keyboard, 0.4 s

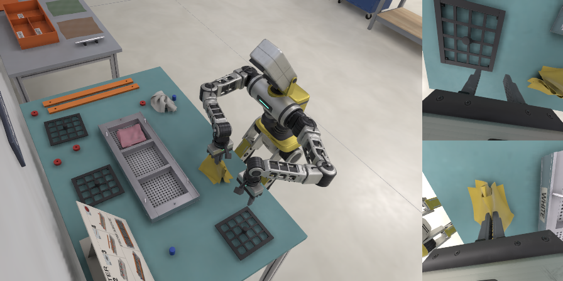R 143 1169 966, 0 100 0, -84 0 -54, 4. L 255 1145 757, 0 100 0, -54 0 84, 50. Base. Camera 1267, 7 73 68, 100 -9 0

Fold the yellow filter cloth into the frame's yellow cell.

R> a13 r30 w4 x2
